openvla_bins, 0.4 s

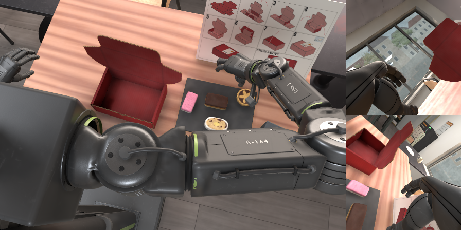R 174 -118 879, 3 16 99, -77 -63 12, 68, tips 13 -1 104, 20 80 105, 6 80 105, -8 34 56, -18 33 50. L -431 -155 888, 40 -36 84, -46 72 52, 48, tips 13 -9 104, 17 -69 106, 3 -70 105, -10 -70 102, -23 -72 92. Base. Camera 1812, -1 -30 -95

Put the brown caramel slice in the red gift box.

124 142 159 113 140 220 207 128 129 128 128 126 128 128 126 128 128 128 128 128 128 127 128 128 128 128 128 128 151 128 128 128 128 128 128 128 128 128 128 128 128 128 128 128 128 128 128
